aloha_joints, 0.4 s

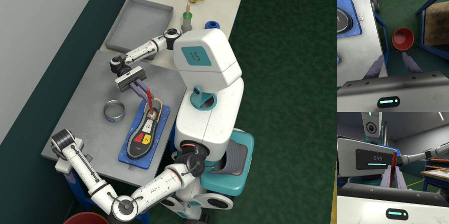R joints 73 32 -78 90 -3 88 -85, 294 -5 205, -79 58 20, 58 81 -6, 14. L joints 121 59 -103 91 106 -104 32, 460 359 128, 0 0 -100, -1 100 0, 70. Torso joints 218. Base. Camera -21 813 1530, 14 -50 -85, -95 -31 3
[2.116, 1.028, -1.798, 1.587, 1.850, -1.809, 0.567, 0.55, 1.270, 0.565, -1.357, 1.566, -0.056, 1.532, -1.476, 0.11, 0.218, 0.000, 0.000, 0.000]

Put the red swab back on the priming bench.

[2.115, 1.027, -1.798, 1.587, 1.850, -1.809, 0.567, 0.55, 1.402, 0.576, -1.313, 1.606, -0.007, 1.485, -1.408, 0.00, 0.218, 0.000, 0.000, 0.000]
